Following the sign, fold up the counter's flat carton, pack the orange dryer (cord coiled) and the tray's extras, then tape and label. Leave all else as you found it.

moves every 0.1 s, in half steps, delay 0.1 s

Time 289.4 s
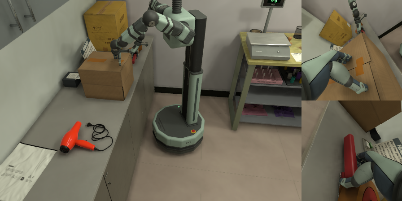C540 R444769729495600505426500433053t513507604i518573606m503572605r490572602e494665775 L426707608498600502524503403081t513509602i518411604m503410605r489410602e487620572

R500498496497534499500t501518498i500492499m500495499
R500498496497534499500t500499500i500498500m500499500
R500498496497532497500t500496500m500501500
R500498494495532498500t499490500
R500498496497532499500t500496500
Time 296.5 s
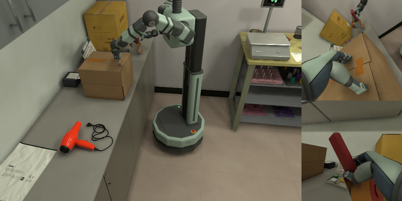C540 R453727730446543428423440522015t513523604i517553605m503549606r489546602e528668776 L426707608498600503524503403081t513509602i518411604m503410605r489410602e487620572

R537488552468504522500
R537494552468504522500
R536498550468504522500
R523490538472502516500e528562462
R506476524478496509500e505530485 Lt500497501
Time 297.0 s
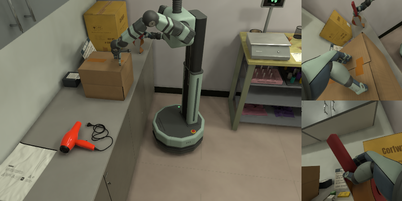C540 R462723744438510422437435542016t512523604i517553605m503549606r489546602e545686766 L426707608498600503524503403081t513509602i518411604m503410605r489410602e487620572

R478450499487490501500e481478521
R453424476496484495500e462434544
R441412458501480491500e448410552
R437410453502480490500e442410544
R438414450502482488500 Lt500497500
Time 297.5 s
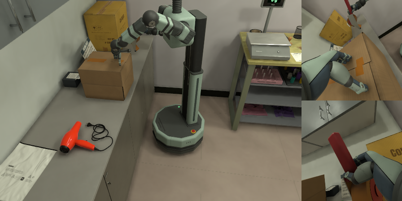C540 R453708740448505414429441539016t512522604i517552605m503549605r489545602e539678771 L426707608498600503524503403081t513509602i518411604m503411605r489410602e487620572

R439416448500482489500
R439420443501482491500
R438420441501484493500 Lm500501501
R438422439501484493500
R437424438499486492500
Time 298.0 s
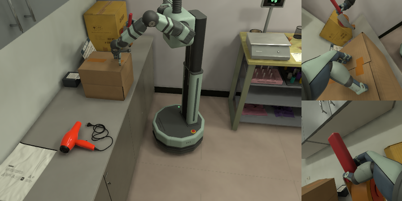C540 R437688726463509407418449527016t512522604i517552605m503549605r489546602e526660777 L426707608498600503524503403081t513509602i518411604m504410605r489410602e487620572

R438426435500486494500
R439428432500488494500
R438432431500488496500
R437434429500490496500
R439438426500492496500
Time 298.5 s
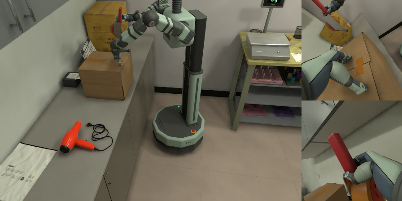C540 R421670708476510403412455517016t512522604i517552605m503549605r489546602e515658778 L426707608498600503524503403081t513509602i518411604m504410605r489410602e487620572

R440440423498492496500
R440444419498492496500 Lt499497501
R439448417498494496500
R440452414497496499500
R442456414497496499500
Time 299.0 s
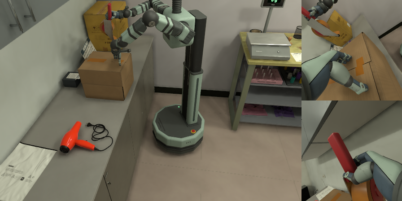C540 R404656685484509402409460511016t512522604i517552605m503549605r489546602e488661773 L426707608498600503524503403081t513509602i518411604m504411605r489410602e487620572

R443460411497496499500
R442464409
R442468407498498501500
R443472405 Lm499501500
R444476404497500503500
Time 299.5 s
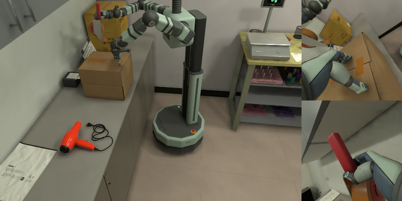C540 R390648664487507401408461509016t512522604i517552605m503549605r489546602e469659762 L426707608498600503524503403081t513509602i518411604m504410605r489410602e487620572

R444482404496502506500e421504416
R443488405496504506500e428508407
R444494404498504505500e436510403
R444498402497504508500
R443504405498504510500
